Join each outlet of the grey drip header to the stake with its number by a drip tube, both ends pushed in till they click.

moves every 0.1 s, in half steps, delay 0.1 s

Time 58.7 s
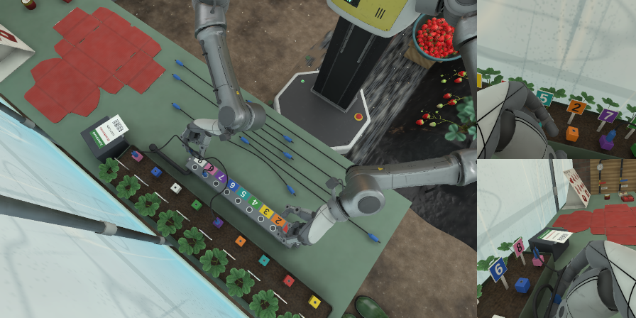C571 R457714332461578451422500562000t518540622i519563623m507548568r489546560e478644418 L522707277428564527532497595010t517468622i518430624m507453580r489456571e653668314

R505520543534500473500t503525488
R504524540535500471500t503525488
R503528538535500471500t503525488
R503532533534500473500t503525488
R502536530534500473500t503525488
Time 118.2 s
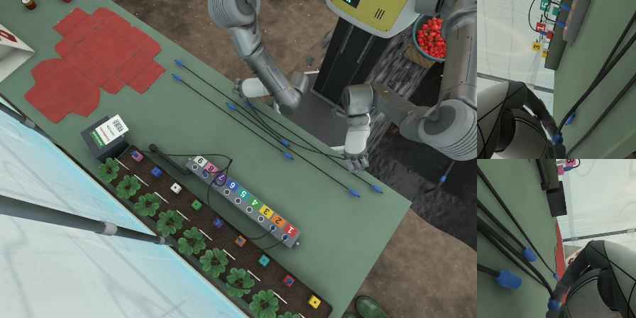C571 R492733402459572557409474468003t517533622i520557623m507549568r489546561e492632406 L592732324544578454544526586000t518459622i523436624m507451568r489454561e613635316

R484462483488500496500t502522492i504480487 L479458489505500512500t501489496
R483464485488500496500t501517494i503484490r500501499 L479460489505498512500t502488495r500500501e544472493
R486464484488500496500t501513496i503488493 L475462496505500512500e588538478
R480452478485500494500t501512496 L472448490506500514500t502486494i502513493e636594471
R469428464478500491500t501513496 L460420473509498522500t502484494i502516492e628558483
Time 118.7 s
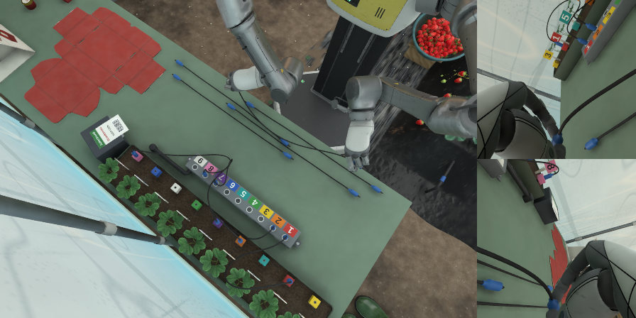C571 R488723397463579548408475471004t517533622i519557624m507549567r489547559e487620413 L585721322535584459541525588000t518460622i519436624m507451567r489453560e633637312

R458412451471502487500t501513496 L445402463510498528500t503481492i503518490
R447412446467502485500t501513496r500500501 L425400466513500531500t503479490i504520488
R440420442467500485500t501514495i503486492 L413408464513500531500t503476489i504523487
R441426436469500486500t501514495 L407420459513498531500t504474487i504525484e503462506
R439432430469500486500t501517494i504484490 L401434456513498531500t504474487i505524485e487472504
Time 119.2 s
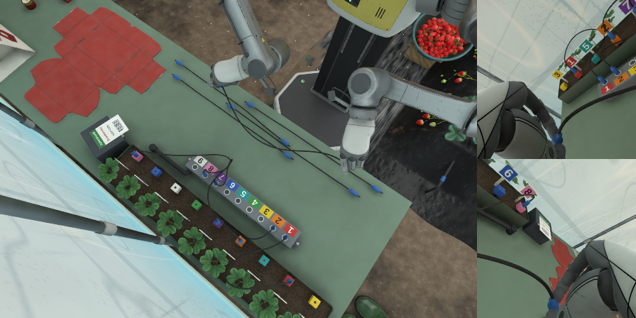C571 R475702382474593525405479478004t517533622i520557624m507549567r489547560e479603433 L566697313513595471533524591000t518459622i519436623m507451567r489453560e644629313

R437440427469500486500t501519493i504482488 L397446456512498533500t504474487e475490501
R434450423468502488500t501522492i504479487 L391458457512500533500t504474487e467502499
R430460421466502487500t502524490i505477484 L386466459513500531500t504474487e456510498
R430468419466500487500t502527489i505475482 L384472463513498531500t504474487e447520498
R428472418466500487500t502527489 L381478468512498533500t504474487e437528499
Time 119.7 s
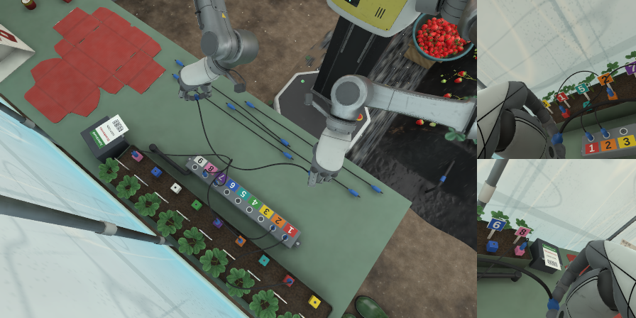C571 R458688360486599498402486484004t517533622i520556624m507549567r489547560e473604442 L536685301487598484526519595000t518459622i519436623m507451567r489453560e634628313

R428476418466500487500t502527489 L380486476512498533500t504475487e432534501
R428480418466500487500t502527489 L379496487513498531500t504475487e423540505
R429486416466500487500t502527489 L379512498515498532500t504474487e421548509
R427494415466502487500t502527489 L382528511512498533500t504474487e419564512
R430512419466502487500t502527489 L395554520512498533500t504475487e431582512
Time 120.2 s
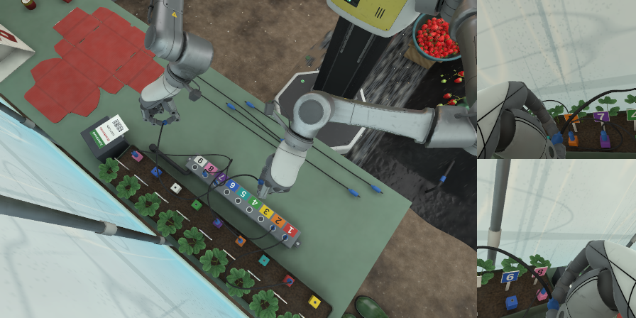C571 R438682336498595470401495488003t517533622i520556624m507549567r489547560e470615439 L502683298460592496519512597000t518459622i519436623m507451567r489453560e615637315

R435540426466502487500t502527489 L416586524512498533500t504475487e445600514
R449570442466500487500t502527489 L440612521514498534500t504474487e466616514
R467598463466500487500t502527489 L461626518515498532500t504474487e487628516
R486616484470502489500t502527489 L480634517512498529500t504474487e498634521
R499624497475502492500t502527489 L492636516510500525500t504475487e501630528
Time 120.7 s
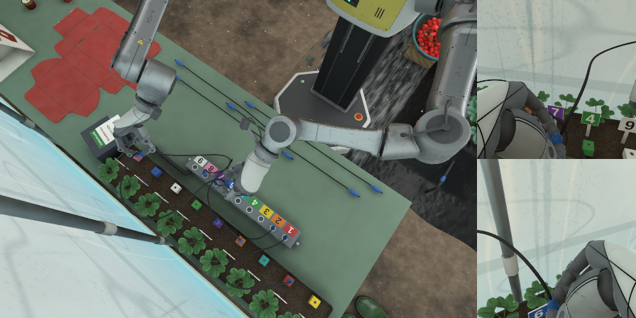C571 R424697320509583445401504489003t517533622i520556624m507549567r489547560e468637433 L483708303437577506515505599000t518459622i519436623m507451567r489453560e608665319

R505610503482502495500t502527489 L500622513506500519500t504475487e502610530
R510578503490500497500t502527489 L504586509503500511500t504474487
R510542503t502525490i505477483 L503548506t504476488i504523486
R507516504t502520493i504482488m500500499r500500499 L504518505t503481492i503518491r500500499
Rt501514495i502487492 Lt503487495i502513494m500500499
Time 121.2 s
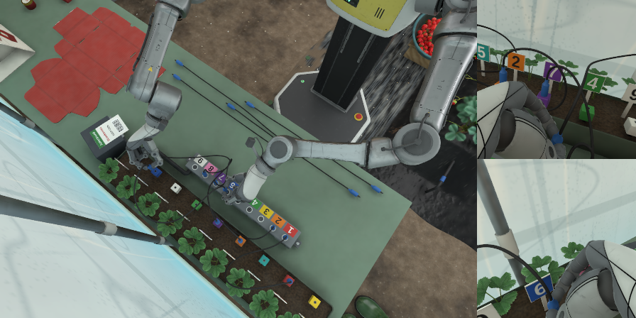C571 R424717319512576436401506489004t517533622i520556624m507549567r489547560e467648433 L482730305429570509515502599000t518459622i520436623m507451567r489453560e609682323

Rt501513496i502488493 Lt502488496i501512495
Rt501513496 L502500501m499500500
Rt501513496m500500501 Lt503488495m500500501
Rt501512496i494491494
R507498504t501512496
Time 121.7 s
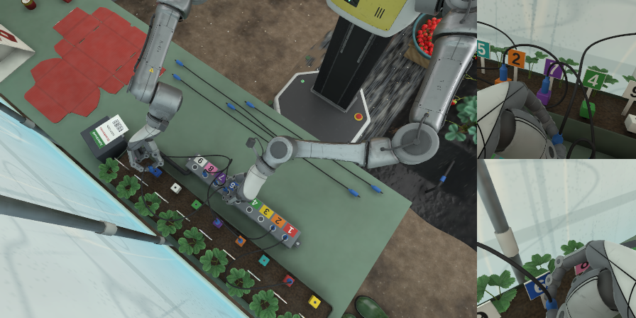C571 R424718319512576436401506489002t517533622i528555623m507549567r489547559e467648433 L482730305429570509515502599000t518460622i518435624m507451567r489453559e609682324

R510498503t501512497i495489494r500500501 L504498500
Rt501512497i499488493
Rt501513496i502487493
Rt501513496
Rt501513496
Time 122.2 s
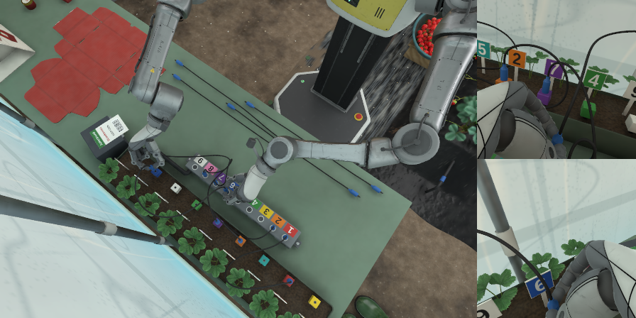C571 R424718319512576436401506489004t517533622i519557624m507549567r489547560e467647433 L482730305429570509515502599000t518460622i518435624m507451567r489453559e610682323

Rt501513496
Rt501513496
Rt501513496
Rt501513496
Rt501513496
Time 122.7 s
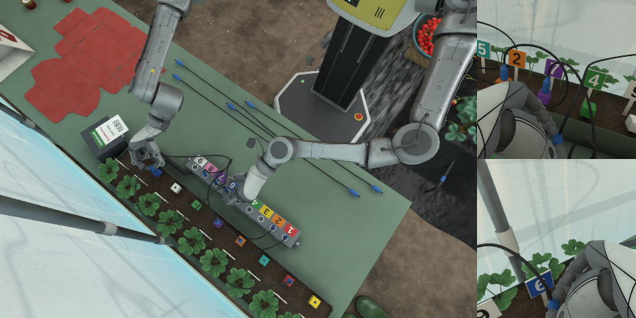C571 R424718319512576436401506489004t517533622i519557624m507549567r489547560e467647433 L482730305429570509515502599000t518460622i518435624m507451567r489453559e610682323

Rt501513496
Rt501513496
Rt501513496
Rt501513496
Rt501513496
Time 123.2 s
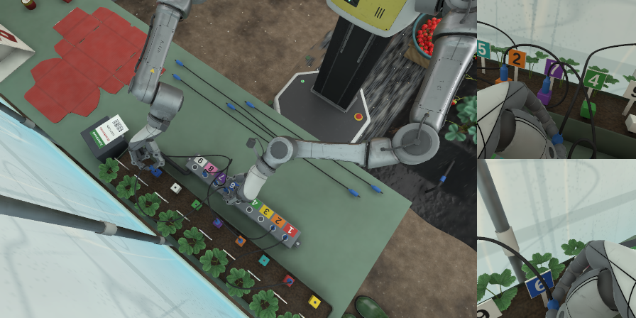C571 R424718319512576436401506489004t517533622i519557624m507549567r489547560e467647433 L482730305429570509515502599000t518460622i518435624m507451567r489453559e610682323

Rt501513496
Rt501513496
Rt501513496
R503498504497500501500t501513496 L502502501503500504500
R503502504494500503500t501513496 L503510504507500508500
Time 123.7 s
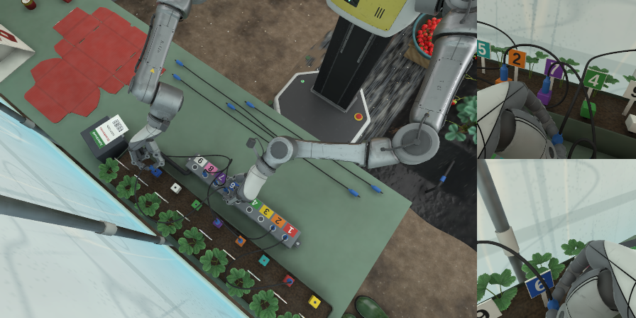C571 R424718319512576436401506489004t517533622i519557624m507549567r489547560e467647433 L482730305429569509515502599000t518460622i518435624m507451567r489453559e610682324

R503506504490502506500t501513496 L504510505507500508500
R503506504488502505500t501513496
R504506505491500504500t501514495i503486492 L502502501
R504508505t501513496i502487493 L502506501
R503508504t501513496 L502508501
